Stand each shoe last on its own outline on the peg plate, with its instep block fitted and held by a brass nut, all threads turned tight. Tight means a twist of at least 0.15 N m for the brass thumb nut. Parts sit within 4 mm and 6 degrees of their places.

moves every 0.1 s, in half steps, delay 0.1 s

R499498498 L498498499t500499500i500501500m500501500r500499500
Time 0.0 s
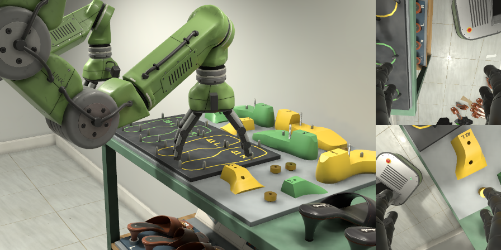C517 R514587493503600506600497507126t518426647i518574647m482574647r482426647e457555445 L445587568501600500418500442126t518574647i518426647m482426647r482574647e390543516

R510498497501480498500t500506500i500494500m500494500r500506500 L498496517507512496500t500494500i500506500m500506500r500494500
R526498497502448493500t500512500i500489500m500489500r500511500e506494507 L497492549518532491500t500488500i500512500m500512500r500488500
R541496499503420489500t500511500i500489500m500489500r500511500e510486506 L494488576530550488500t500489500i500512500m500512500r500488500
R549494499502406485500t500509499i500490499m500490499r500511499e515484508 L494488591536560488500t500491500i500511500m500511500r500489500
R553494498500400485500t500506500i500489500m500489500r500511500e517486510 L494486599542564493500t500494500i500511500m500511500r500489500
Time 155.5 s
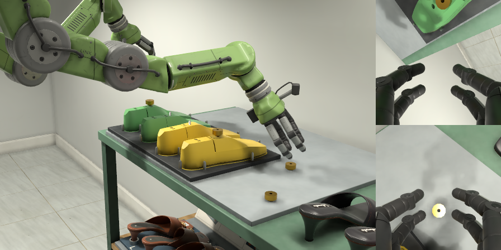C517 R568601534556582490481500402040t518472646i518528647m482528647r482472647e466543501 L465568642540585535409539510039t518528646i518473647m482472647r482528646e391558578

hold
R496498499499500498500
hold
hold
hold
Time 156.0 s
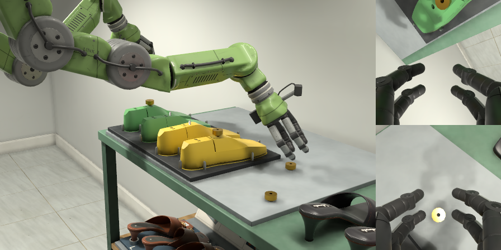C517 R569601534557582489480500402040t518472646i518528647m482528647r482472647e467543502 L465568642540584535409540510039t518528646i518473647m482472647r482528646e391558578

R498520499
R498538499
R498540499
R498530501
R496518499
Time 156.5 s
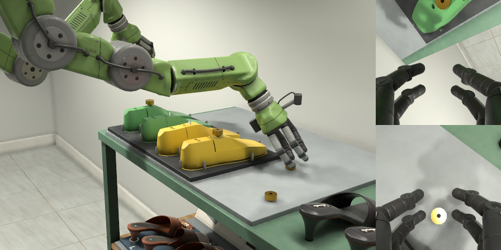C517 R569607534556582489480500402040t518472646i518528647m482528647r482472647e468544502 L465568642540585535409540510039t518528646i518473647m482472647r482528646e391558578

R498504499
L498498499
Rt500502500i500497500m500497500r500503500
Rt500504500i500494500m500495500r500505500
Rt500504500
Rt500504500i500494500m500494500r500505500
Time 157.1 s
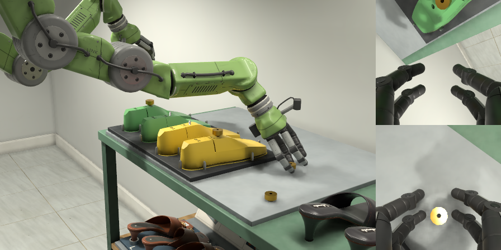C517 R569609534557582489480500402036t518474646i518525647m482527647r482473647e468545502 L465568642540585535409540510039t518528646i518473647m482472647r482528646e391558578

Rt500504500i500494500m500494500r500505500
Rt500504501i500494500r500505500
Rt500504501i500494500m500494500r500505500
Rt500505500i500494500m500493499r500505500
Rt500506500i500494500r500505500
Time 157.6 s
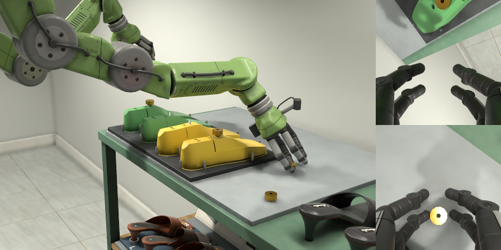C517 R569609534556582489480500402021t518480647i518517647m482524647r482480647e468545502 L465568642540585535409540510039t518528646i518473647m482472647r482528646e391558578

Rt500506500i500494500m500493499r500506500
Rt500506500i500494500m500498500r500501500
Rt500506500i500494500
Rt500506499i500494499
Rt500506499
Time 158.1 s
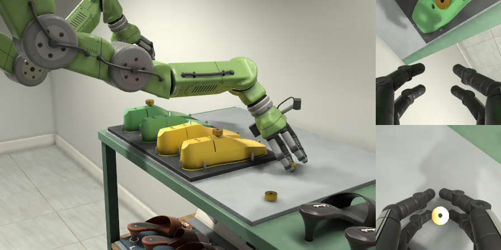C517 R569609534557582489481500402003t518489647i518508647m482522647r482483647e468545502 L465568642540585535409540510039t518528646i518473647m482472647r482528646e391558578

Rt500503499i500495498m500493498r500506498
Rt500513493i500480489m500477491r500522490
Rt500508496i500487493m500484494r500515494
Rt500502499i500496498m500493498r500505498
Rt500501499
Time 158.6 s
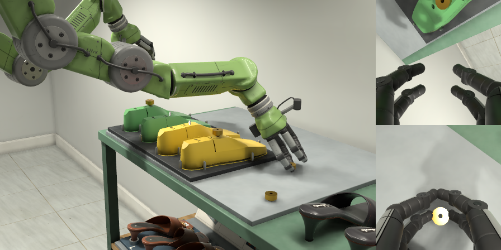C517 R569609534556582489480500402000t518494646i518504646m482521647r482485646e468545502 L465568642540585535409540510039t518528646i518473647m482472647r482528646e391558578

Rt500501499i500497498
hold
hold
Ri500497499
hold
hold
hold
hold
hold
hold
hold
hold
hold
Ri500496498
hold
hold
hold
Ri500496499
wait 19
Ri500497498
hold
hold
hold
hold
R498470499
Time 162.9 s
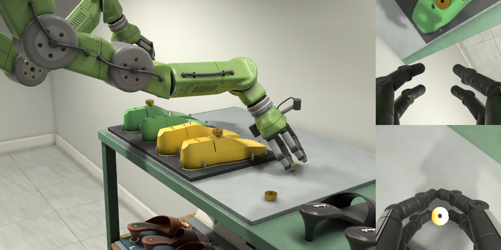C517 R569609534556582489480500402000t518492646i518505646m482521647r482484646e468545502 L465568642540585535409540510039t518528646i518473647m482472647r482528646e391558578

R491440505500496500500
R472420520502486499500
R447422535500476500500
R428436549500468500500
R417458560500462500500
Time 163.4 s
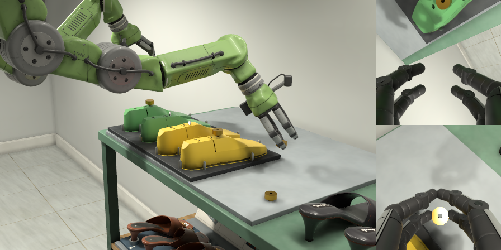C517 R561594540557582496493500400000t518492646i518505646m482521647r482484646e462545500 L465568642540585535409539510039t518528646i518473647m482472647r482528646e391558578

R412476564500460500500
R410486566500458500500
R410490566500458500500i500496499e453504488 Le502502501
R410488564501458502500
R410486564501458502500
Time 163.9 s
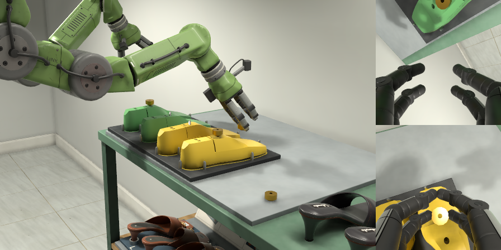C517 R538589558555582517530500405000t518492646i518505646m482521647r482484646e447548497 L465568642540585535409539510039t518528646i518473647m482472647r482528646e391558578

R408488567500456500500
R408488567500456500500
R410490566501456502500
R410488566502458501500
R410488566502458501500
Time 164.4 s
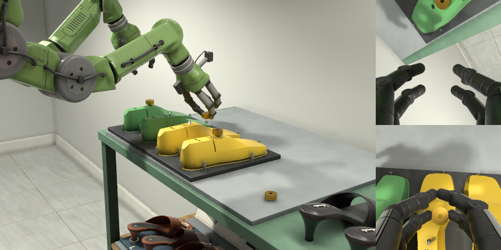C517 R514587577544582536564500423000t518492646i518505646m482521647r482484646e438549495 L465568642540585535409540510039t518528646i518473647m482472647r482528646e391558578

R410488564501456502500
R414488563500458500500
R428490553502466499500
R445492540502474501500
R470494521501484502500
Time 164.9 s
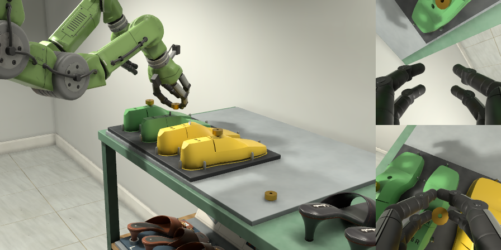C517 R492585594529582549586499450000t518492646i518505646m482521647r482484646e435548498 L465568642540585535409540510039t518528646i518473647m482472647r482528646e391558578

R489496505
hold
hold
hold
R499498498
hold
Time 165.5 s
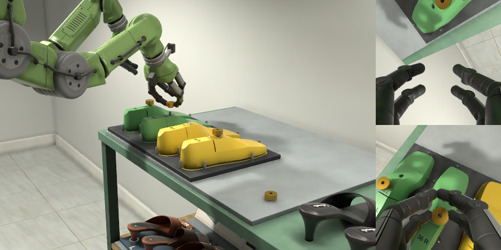C517 R490584596526582551589500454000t518492646i518505646m482521647r482484646e435548499 L465568642540585535409540510039t518528646i518473647m482472647r482528646e391558578

hold
hold
hold
hold
hold
hold
hold
hold
hold
hold
hold
hold
hold
Ri500497498
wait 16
Ri500496499
hold
hold
hold
R498504499
R498508499502500499500
R498510499
R498510499
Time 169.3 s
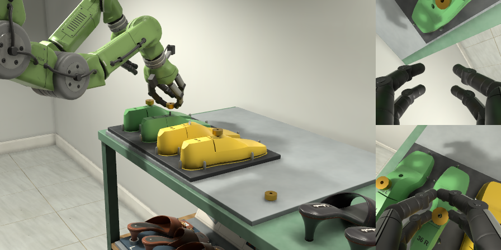C517 R490585596526582551589500454000t518492646i518505646m482521647r482484646e435548498 L465568642540585535409540510039t518528646i518473647m482472647r482528646e391558578

R496510499
R498510499
R499510496
R499510496
hold
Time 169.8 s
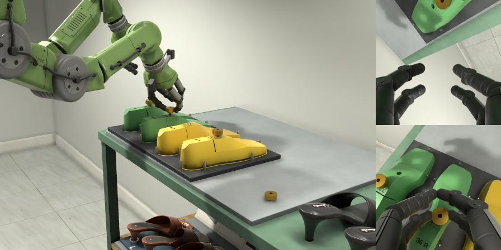C517 R490589596526582551589500454000t518492646i518505646m482521647r482484646e434549498 L465568642540585535409540510039t518528646i518473647m482472647r482528646e391558578

R499502498
hold
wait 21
Rt500500499i500500499m500495499r500505499
Rt500492500i500509500m500499499r500499499
R499498498t500485501i500518501m500503500r500494500
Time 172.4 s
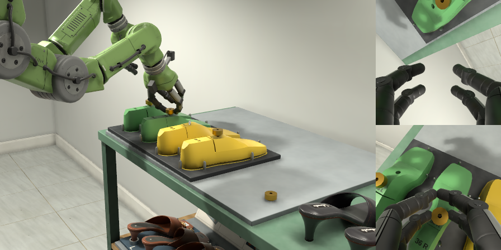C517 R490589596526582551589500454000t518491646i518505646m482521647r482483647e434550498 L465568642540585535409540510039t518528646i518473647m482472647r482528646e391558578

Rt500484501i500519501m500504500r500492500
Rm500504500r500493500
Rt500496500i500506500r500496500
Rm500501500
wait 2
R499496498
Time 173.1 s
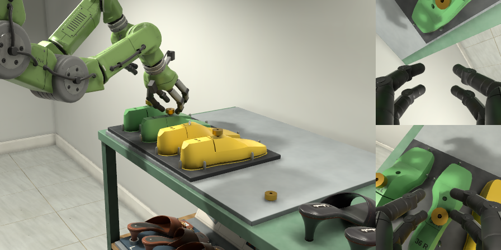C517 R490589596526582551589500454034t518474647i518525647m482525647r482475646e434550498 L465568642540585535409540510039t518528646i518473647m482472647r482528646e391558578

R500478494
R505452488500504500500
R518440466499514504500
R532444437500526508500
R545462415501534510500
